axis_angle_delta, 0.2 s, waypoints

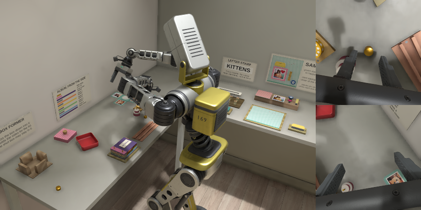R 618 -94 194, 13 56 -82, 97 -23 0, 98. L 418 -129 51, 0 0 -100, -74 68 0, 44. Base. Camera -529 1112 1007, 49 -71 -50, -81 -58 3

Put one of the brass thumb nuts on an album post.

right position: 0.0 0.0 0.0; rotation: -0.22 -0.44 0.87 0.6
left position: 0.1 0.2 -3.4
base: 0.0 0.0 0.0
